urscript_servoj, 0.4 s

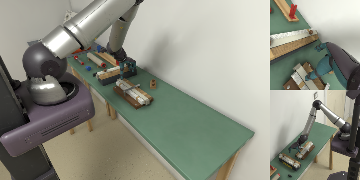R joints 4 62 42 106 52 -35 -71, 518 256 76, 0 0 -100, 93 36 0, 96, tips 15 -9 124, 23 101 125, 6 103 125, -10 40 66, -21 39 60. Torso joints 831. Base. Camera -29 -531 594, 50 66 -56, 77 -63 -5
servoj([0.0747, 1.0869, 0.7388, 1.8556, 0.9020, -0.6184, -1.2473])
rq_move(0)
set_thumb([0.015, -0.009, 0.124])
set_index([0.023, 0.101, 0.125])
set_middle([0.006, 0.103, 0.125])
set_ring([-0.010, 0.040, 0.066])
set_little([-0.021, 0.039, 0.060])
set_torso([0.831])
set_base([0.000, 0.000, 0.0000])

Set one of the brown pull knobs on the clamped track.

servoj([0.1335, 1.0580, 0.5161, 1.6571, 0.7724, 0.0174, -1.5916])
rq_move(108)
set_thumb([0.015, 0.012, 0.124])
set_index([0.023, 0.078, 0.125])
set_middle([0.006, 0.082, 0.125])
set_little([-0.021, 0.039, 0.059])
set_base([0.000, 0.000, 0.0003])
